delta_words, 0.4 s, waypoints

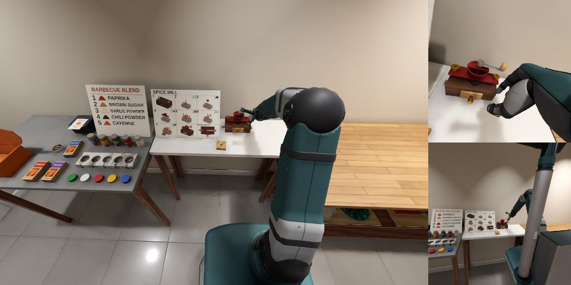R 202 589 665, -25 96 15, 44 -3 90, 16, tips 15 25 125, 15 69 126, 7 43 74. Base. Head 0 49. Camera 747, 0 75 66, 100 0 0

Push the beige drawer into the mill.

R right 11 up 31 near 6 tipaway 10 ccw 12 tipright 14 close 1t500500500i500500500m500500500 B500500500 E500499
